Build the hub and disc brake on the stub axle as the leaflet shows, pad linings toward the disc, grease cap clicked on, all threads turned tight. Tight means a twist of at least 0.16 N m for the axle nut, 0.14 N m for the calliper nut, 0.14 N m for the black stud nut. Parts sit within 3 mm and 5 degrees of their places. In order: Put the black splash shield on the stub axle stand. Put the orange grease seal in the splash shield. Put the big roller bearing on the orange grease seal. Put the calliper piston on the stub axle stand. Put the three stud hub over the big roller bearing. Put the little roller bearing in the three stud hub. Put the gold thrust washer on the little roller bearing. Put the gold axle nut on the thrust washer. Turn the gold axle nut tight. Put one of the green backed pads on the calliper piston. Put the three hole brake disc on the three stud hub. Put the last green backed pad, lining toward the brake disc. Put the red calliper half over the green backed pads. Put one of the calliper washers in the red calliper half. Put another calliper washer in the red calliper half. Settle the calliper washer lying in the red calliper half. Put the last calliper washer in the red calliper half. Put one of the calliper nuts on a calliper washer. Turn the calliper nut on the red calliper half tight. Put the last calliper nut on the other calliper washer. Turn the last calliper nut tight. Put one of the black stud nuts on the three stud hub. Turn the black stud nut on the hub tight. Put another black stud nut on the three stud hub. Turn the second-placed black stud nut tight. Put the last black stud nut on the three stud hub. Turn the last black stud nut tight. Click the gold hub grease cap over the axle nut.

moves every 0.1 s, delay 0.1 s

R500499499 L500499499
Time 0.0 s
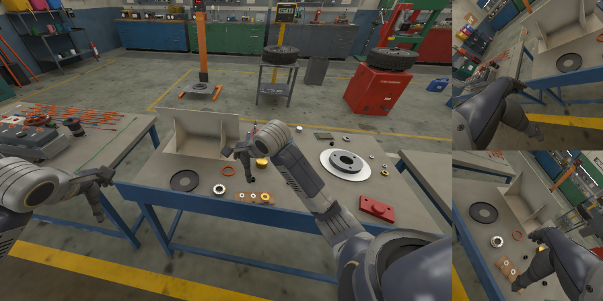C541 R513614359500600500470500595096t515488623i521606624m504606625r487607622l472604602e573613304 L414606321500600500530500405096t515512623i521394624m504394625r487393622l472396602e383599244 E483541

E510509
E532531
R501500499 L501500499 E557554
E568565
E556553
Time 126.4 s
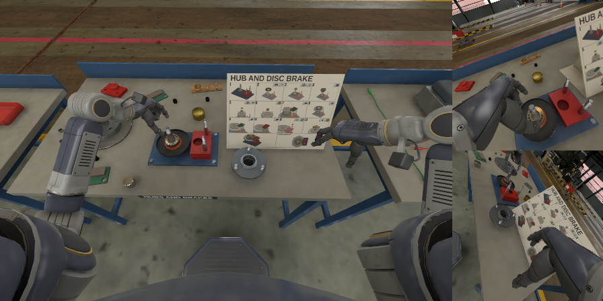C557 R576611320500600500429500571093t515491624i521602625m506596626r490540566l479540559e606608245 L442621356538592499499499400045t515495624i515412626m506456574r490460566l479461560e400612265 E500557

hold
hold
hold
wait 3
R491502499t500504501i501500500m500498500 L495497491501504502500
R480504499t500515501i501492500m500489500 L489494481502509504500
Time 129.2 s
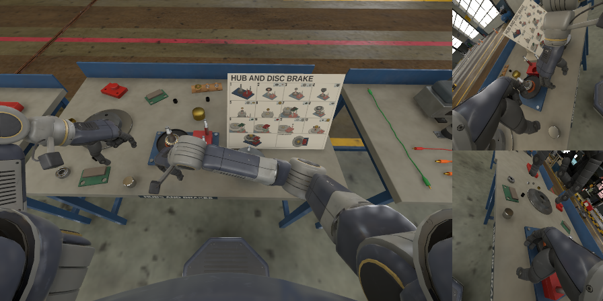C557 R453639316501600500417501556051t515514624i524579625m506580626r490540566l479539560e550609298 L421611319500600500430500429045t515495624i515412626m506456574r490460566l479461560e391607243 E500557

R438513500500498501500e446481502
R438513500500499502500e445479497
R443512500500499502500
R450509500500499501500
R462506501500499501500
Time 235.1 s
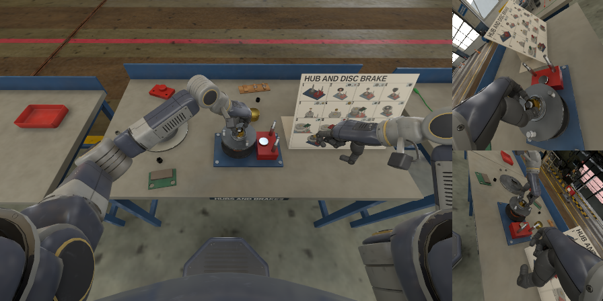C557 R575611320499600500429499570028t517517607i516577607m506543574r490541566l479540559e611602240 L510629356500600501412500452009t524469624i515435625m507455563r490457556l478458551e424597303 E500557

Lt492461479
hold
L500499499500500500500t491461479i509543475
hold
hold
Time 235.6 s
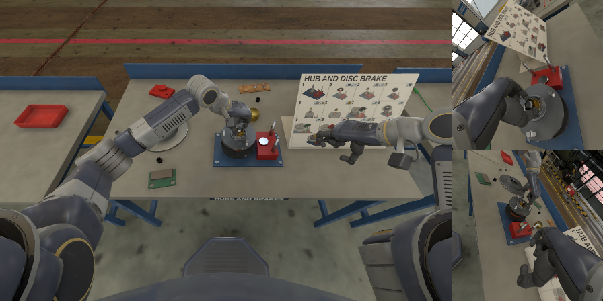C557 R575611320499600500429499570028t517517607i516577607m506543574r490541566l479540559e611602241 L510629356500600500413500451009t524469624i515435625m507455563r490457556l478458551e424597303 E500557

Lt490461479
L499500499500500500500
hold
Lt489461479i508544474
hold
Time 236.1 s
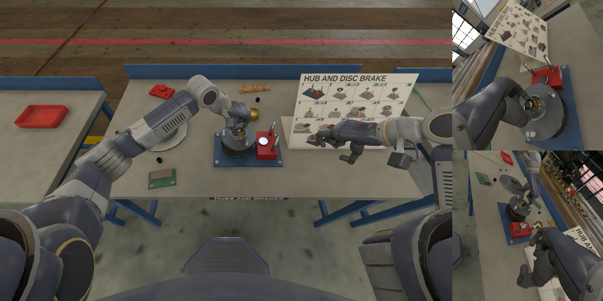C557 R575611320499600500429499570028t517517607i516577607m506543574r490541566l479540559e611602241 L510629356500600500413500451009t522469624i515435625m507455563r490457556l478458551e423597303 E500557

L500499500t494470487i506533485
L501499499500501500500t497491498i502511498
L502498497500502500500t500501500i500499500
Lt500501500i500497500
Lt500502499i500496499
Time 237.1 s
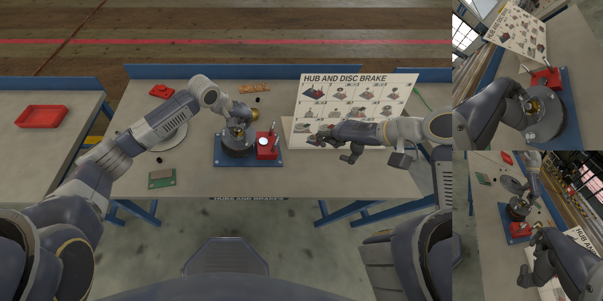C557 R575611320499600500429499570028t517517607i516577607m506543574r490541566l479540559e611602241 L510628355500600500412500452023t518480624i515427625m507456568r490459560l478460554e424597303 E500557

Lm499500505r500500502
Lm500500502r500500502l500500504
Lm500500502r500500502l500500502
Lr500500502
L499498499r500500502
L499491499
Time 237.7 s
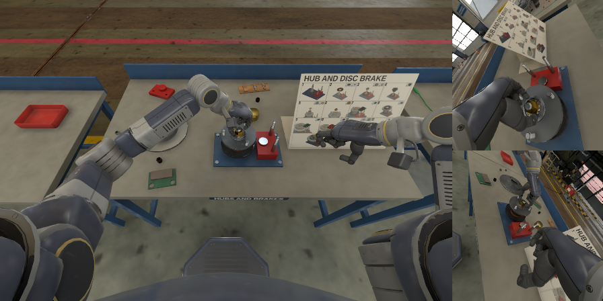C557 R575611320499600500429499570028t517517607i516577607m506543574r490541566l479540559e611602241 L510628355500600500412500452024t515480624i515426625m506457574r490459564l478461559e424597303 E500557

L499484499
L499480499
L499481499
L499488499r500501501
hold
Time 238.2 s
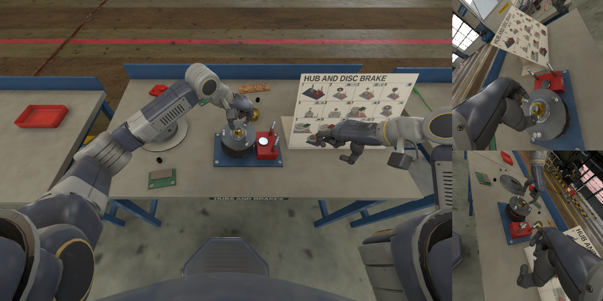C557 R575611320499600500429499570028t517517607i516577607m506543574r490541566l479540559e611602241 L510620355500600500412500452024t515480624i515426625m506457574r490459565l478461559e424594305 E500557

L499499499
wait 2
Lt500504501i501495501m500500505
Lt500514502i501484502m499495523
Lt500524501i503476501m498472544
Lt500526498i506479499m499450542
Lt500518497i507485497m501451526
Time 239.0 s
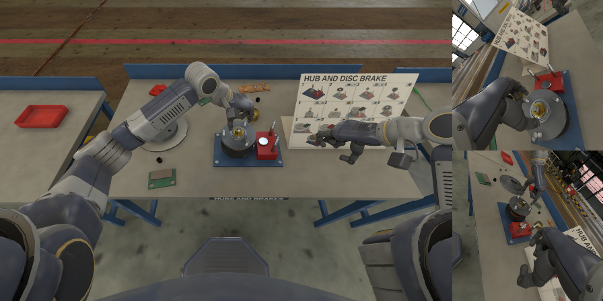C557 R575611320499600500429499570028t517517607i516577607m506543574r490541566l479540559e611602241 L510620355500600500412500452049t515494626i516410627m505451601r490460566l478461559e424593306 E500557

Lm502466506
Lm502481500
Li501497499
L498498498500501500500t500497501i501501500m500499500
L494492497500502500500t500488503i500505501m500509500r500499499l501500499
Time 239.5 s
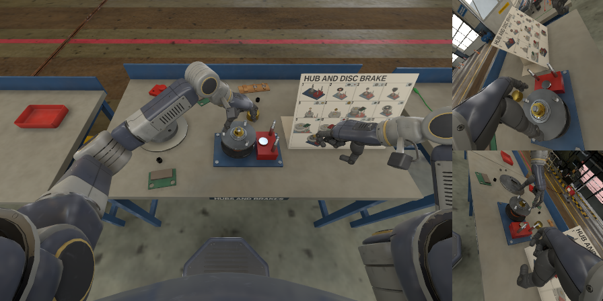C557 R575611320499600500429499570028t517517607i516577607m506543574r490541566l479540559e611602241 L510620355500600500412500452096t515512623i523397625m506396625r490460566l478461559e424593306 E500557

L486487494500503500500t500497501i500501500m500503500r500499500l501500500
L469494487500505500500e476503488
L453506480500506500500e465513475
L444516476500506500500e462521464
L441521475499506500500e466523457
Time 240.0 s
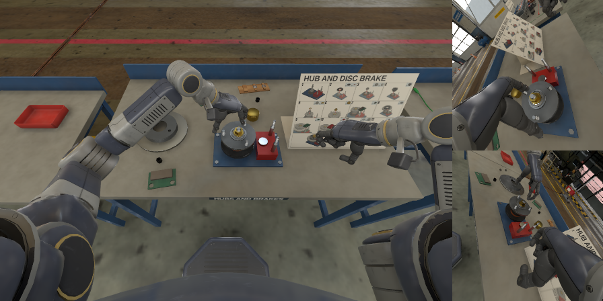C557 R575611320499600500429499570028t517517607i516577607m506543574r490541566l479540559e610602241 L498618350500600501409500459093t515508624i523403627m507398625r490459566l479461559e414595300 E500557

L440523475499507500500e470522453
L441524475499508500500e475520451
L441525475500508500500e480517451
L441525475500508501500
L441526475499507501500
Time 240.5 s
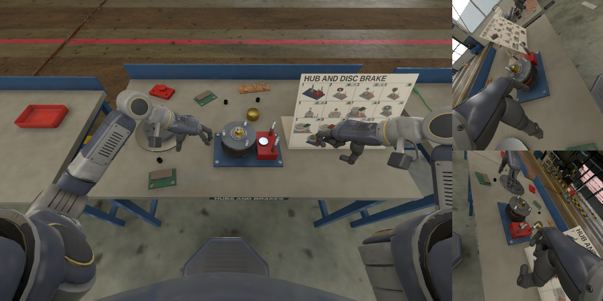C557 R575611320499600500429499570028t517517607i516577607m506543574r490541566l479540559e611602241 L467630337501600501404501471093t515508624i523403627m507398625r490459566l479461559e399607274 E500557

L443527476499506501500
L448529478499506500500e496506463
L457530482499505500500e498504471
L473528488500503501500e501504482
L487522494
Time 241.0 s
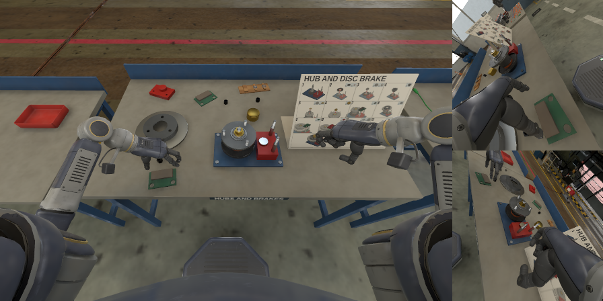C557 R575611320499600500429499570028t517517607i516577607m506543574r490541566l479540559e611602241 L439645326501600500402501481093t515508624i523403627m507398625r490459566l479461559e397612252 E500557

L495511498
L499503499
hold
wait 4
L501500499
hold
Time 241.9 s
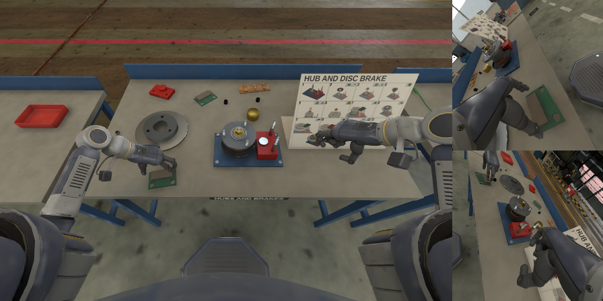C557 R575611320499600500429499570028t517517607i516577607m506543574r490541566l479540559e611602241 L435651324500600500402500482093t515508624i523403627m507398625r490459566l479461559e397613249 E500557

hold
L500500499
L500506499
L500512500
L500515500
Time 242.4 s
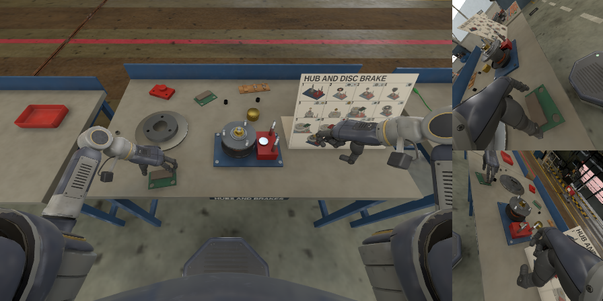C557 R575611320499600500429499570028t517517607i516577607m506543574r490541566l479540559e611602241 L435653324500600500402500482093t515508624i523403627m507398625r490459566l479461559e398614249 E500557

L500514499
L499509499
hold
L500500499500500500500
Li501494498
Lt500496500i501497498m500504500
Lt500495500i501498499m500505500
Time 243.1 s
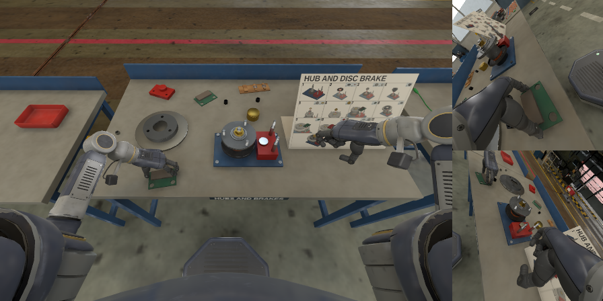C557 R575611320499600500429499570028t517517607i516577607m506543574r490541566l479540559e611602241 L435658324500600500402500482093t515508624i523402627m507398625r490459566l479461559e400615248 E500557

Lt500495500i500499499m500505500
Lt500496500i500498498m500505500
Lt500495500i500497498m500505500
Lt499500500i500492498m500505500
Lt500501500m500501500
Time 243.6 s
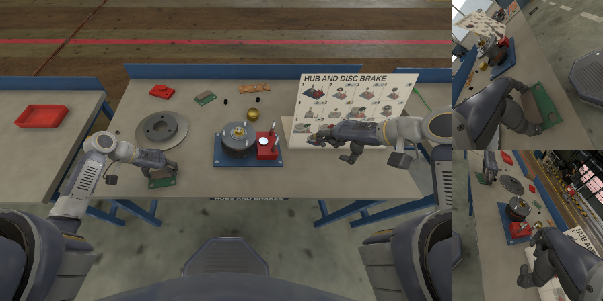C557 R575611320499600500429499570028t517517607i516577607m506543574r490541566l479540559e611602241 L435658324500600500402500482083t515502624i523404627m506405625r490459566l479461559e400615248 E500557

Lt500486501i500501500m500506500r500500499l500500499
Lt501470500i500511502m500513499r500500497l500500497
Lt502460497i499517503m499519498
Lm499521498r500500497l501500497
Lr500500497
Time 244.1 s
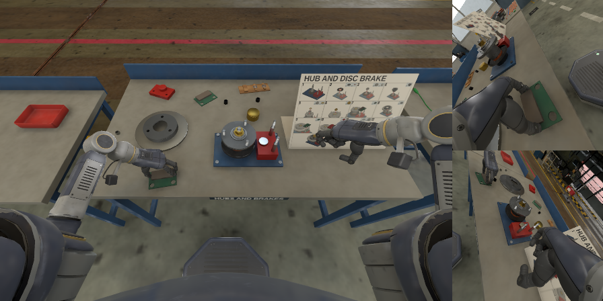C557 R575611320499600500429499570028t517517607i516577607m506543574r490541566l479540559e611602241 L435658324500600500402500482079t515499625i523404627m506406625r490459564l479460557e400615248 E500557

Ll501499498
Lt501462496r500500497l500500498
hold
L500498499r500499497l500500498
L500491499500498500500
L502481499500495500500
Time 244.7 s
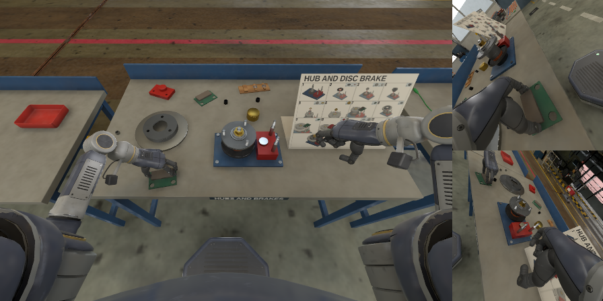C557 R575611320499600500429499570028t517517607i516577607m506543574r490541566l479540559e611602241 L435658324500600500402500482078t515499625i523405627m506406625r490459559l479460553e400615248 E500557

L512468497500490500500r500499498l500499499
L524460494500486500500
L539461492500483500500e507505497
L551467490500481500500t500462496i500511502r499499499l500499499e512509501
L558475489500480500500e518513506
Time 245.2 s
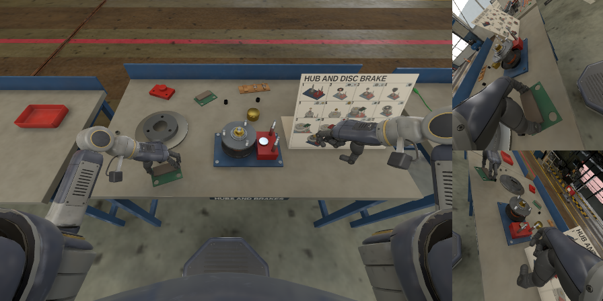C557 R575611320499600500429499570028t517517607i516577607m506543574r490541566l479540559e611602241 L445643323500600500407500463078t515499625i523405627m506406625r490458557l478459552e401617247 E500557

L561479490500479500500e522514512
L560481494500478499500e523511523
L558482499500477499500e517504538
L553484505500477500500e507490557
L549484510500478500500e504477572
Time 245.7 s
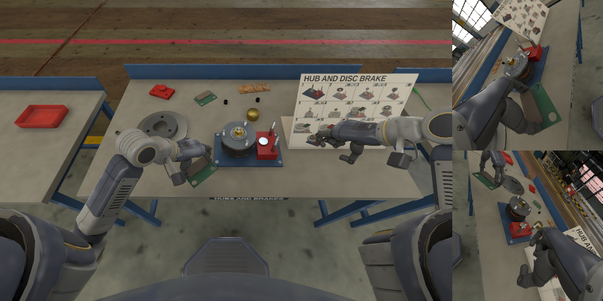C557 R575611320499600500429499570028t517517607i516577607m506543574r490541566l479540559e611602241 L477631320499600500429499430078t514499625i523405627m506406625r489457556l478458551e411622258 E500557

L548484515500479499500e513467579
L550483522501479499500e531466576
L552483527501479499500e550471563
L553483531501479499500e559474548
L551483535501480499500e559473537
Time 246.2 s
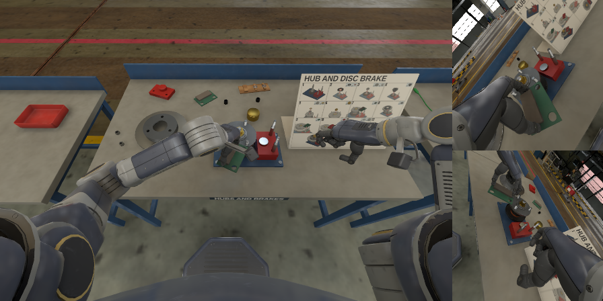C557 R575611320499600500429499570028t517517607i516577607m506543574r490541566l479540559e611602241 L504623330499600500462499408078t514499625i523405627m506406625r489457556l478458551e425606296 E500557

L549483537501483499500e557471528
L546486537500485499500e554471520
L542492534500486499500
L534501528501488499500
L520510517501493499500
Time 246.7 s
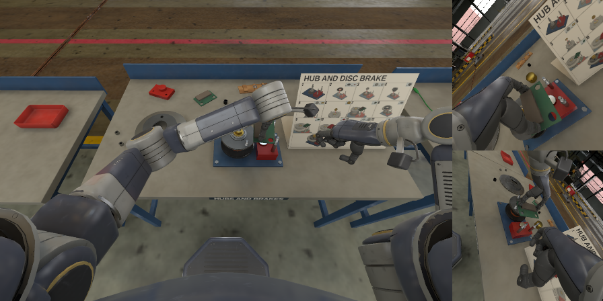C557 R575611320499600500429499570028t517517607i516577607m506543574r490541566l479540559e611602241 L530616350499600499493499400078t514499625i523405627m506406625r489457556l478458551e455591310 E500557

L507512507501497500500
L500507502
Lt502463496m500521497
hold
L499499499
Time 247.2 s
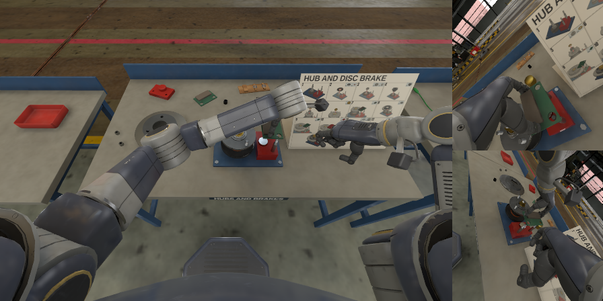C557 R575611320499600500429499570028t517517607i516577607m506543574r490541566l479540559e611602241 L536620355499600500500500400078t514499625i523405627m506406625r489457556l478458551e462589309 E500557

L499499499500500498500
L497499499500500496500
L496501498501500496500
L497505498
L499510499500500499500
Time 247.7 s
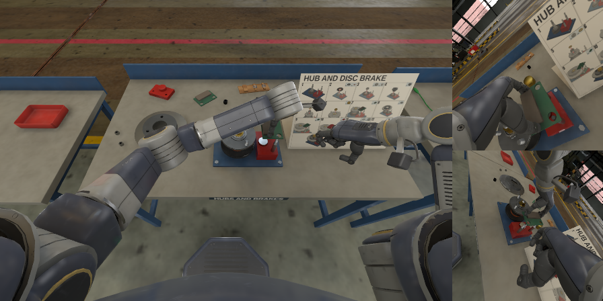C557 R575611320499600500429499570028t517517607i516577607m506543574r490541566l479540559e610602241 L535621355503600501500501400078t514499625i523405627m506406625r489457556l478458551e460591309 E500557

L499514499
L499518499
L499521499
L499523498
L499524498
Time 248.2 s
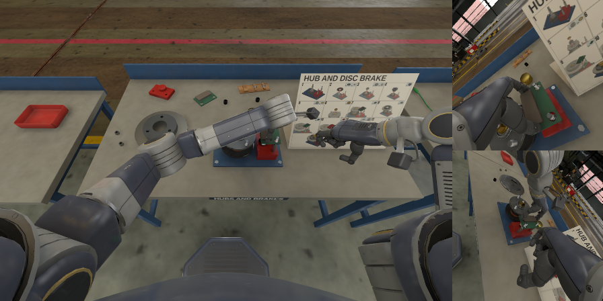C557 R575611320499600500429499570028t517517607i516577607m506543574r490541566l479540559e610602241 L535630356504600500501500400078t514499625i523405627m506406625r489457556l478458551e459596307 E500557

L499523499
L498519499
L499514499
hold
Lt503463496
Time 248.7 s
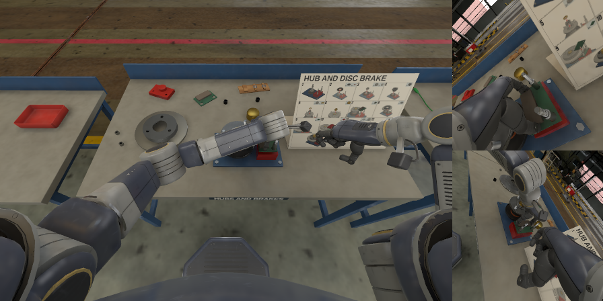C557 R575611320499600500429499570028t517517607i516577607m506543574r490541566l479540559e611602241 L535642356504600501500501400078t514499625i523405627m506406625r489457556l478458551e458600304 E500557

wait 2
L499501499t502477500i500506501m500513499
Lt500496500i500501500m500502500
L499500498t500501500i500499500m500499500
L499498498t500502500i500499500m500498500
L499493498t500502500m500497500
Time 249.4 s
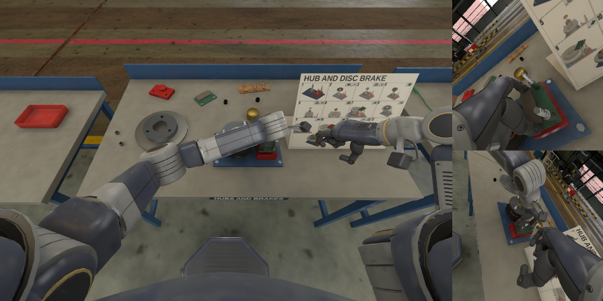C557 R575611320499600500429499570028t517517607i516577607m506543574r490541566l479540559e611602241 L536642356504600501500501400082t514501624i523404627m506405625r489457556l478458551e458600304 E500557

L499487499
L499480499m500498500
L499474499t500504500i500496499m500497500r500502503l500500502
L499467500i500495498m500497500r500502507l501502505
L499465499t501503500i501496499l500501503e503483510
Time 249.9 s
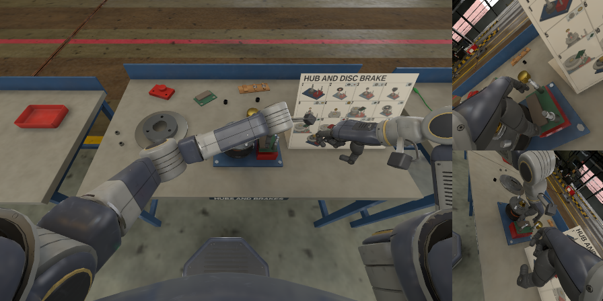C557 R575611320499600500429499570028t517517607i516577607m506543574r490541566l479540559e611602241 L535632356504600501501501400089t514505624i523401627m506401625r490459558l478458552e459598305 E500557

L499469499i501499499r500500503l501502505
L498478499r500500502
L499488499r500500502
Ll500500502
Li500499500r500500502
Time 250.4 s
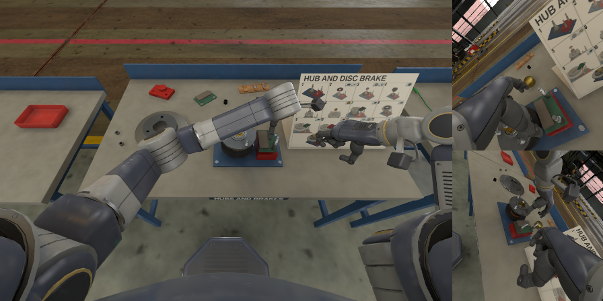C557 R575611320499600500429499570028t517517607i516577607m506543574r490541566l479540559e611602241 L535621356504600501500501400092t515507624i524400625m506399625r490460564l479461558e460592309 E500557

hold
L499499499
hold
hold
L498499498
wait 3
B502503500
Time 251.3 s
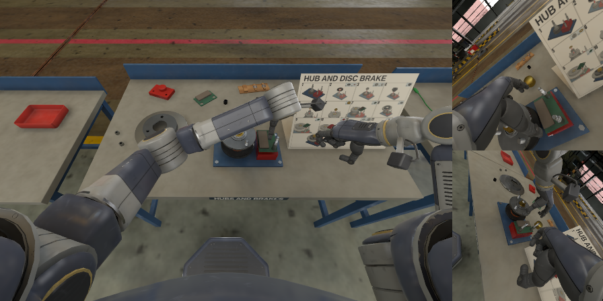C557 R575611320499600500429499570028t517517607i516577607m506543574r490541566l479540559e611602241 L535620355504600501500501400093t515507624i524399625m506399625r490460566l478461559e460592309 E500557

B508510500
B516521500
B523531500
B530540499
B535546499
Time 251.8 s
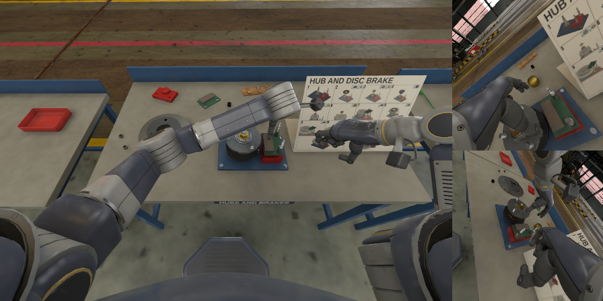C557 R574611321499600501429499570028t517517607i516577607m506543574r490541566l479540559e609602243 L534620356504600501500501400093t515507624i524399625m506399625r490460566l478461559e457592310 E500557

B537549500
L501499499 B536549500
B535547499
B531542499
B526534500
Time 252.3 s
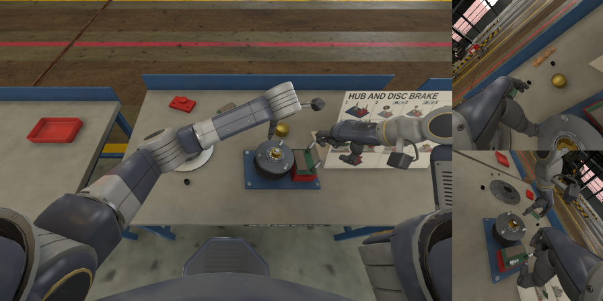C557 R575611320500600500429499570028t517517607i516577607m506543574r490541566l479540559e611602240 L536621355504600500500500400093t515507624i524399625m506399625r490460566l478461559e460592308 E500557

B519525500
R502499497500500500500 B511514500
hold
hold
hold
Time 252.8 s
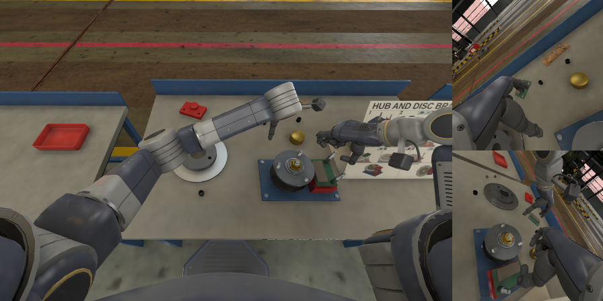C557 R576611319500600500429500570028t517517607i516577607m506543574r490541566l479540559e612602239 L536620355505600500500500400093t515507624i524399625m506399625r490460566l478461559e461592307 E500557

hold
R496500502
hold
hold
hold
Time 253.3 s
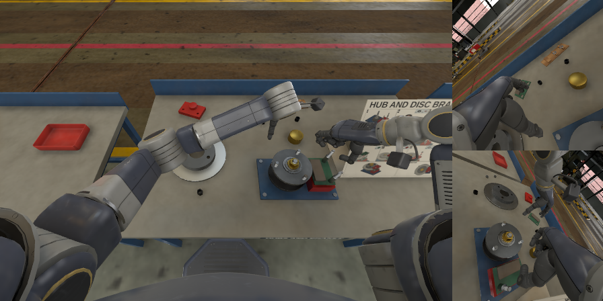C557 R575611320500600500429500570028t517517607i516577607m506543574r490541566l479540559e611602241 L535621356504600500501500400093t515507624i524399625m506399625r490460566l478461559e460592308 E500557

hold
hold
Ri500500501
Rt501497506i499505508
Rt501489514i498515516
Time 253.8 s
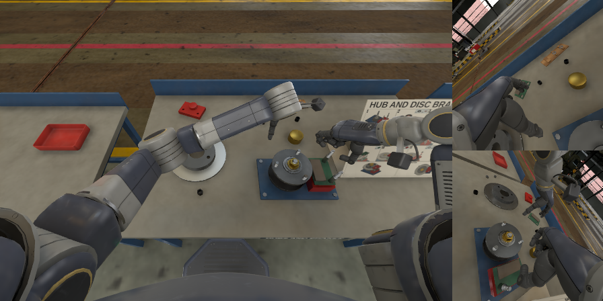C557 R575611320500600500429500570028t517517607i516577607m506543574r490541566l479540559e611602241 L535620355504600501500501400093t515507624i524399625m506399625r490460566l478461559e460592309 E500557

Rt500479516i499524514
Rt497475510
Rt500483503i501509502
Rt499493500i501505500
Rt499497499
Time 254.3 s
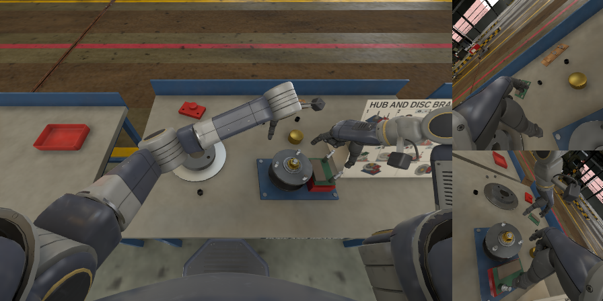C557 R575611320500600500429500570067t516490624i515603624m506543574r490541566l479540559e611602241 L535620355504600501500501400093t515507624i524399625m506399625r490460566l478461559e460592309 E500557

hold
hold
Lt500501500i498499500m499512499
Lt500503499i495497499m499537488
Lt500504499i493496499m499552465
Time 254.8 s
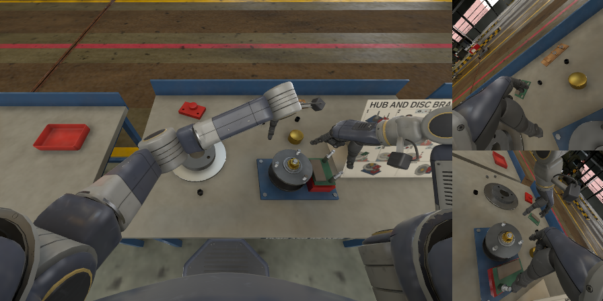C557 R575611320500600500429500570071t515487623i516604624m506543574r490541566l479540559e611602241 L535620355504600501500501400092t515507624i523399625m506402625r490460566l478461559e460592309 E500557

Lt500504499i494497499m500539458
Lm501518464
Lm501505483
Lm501502493
hold
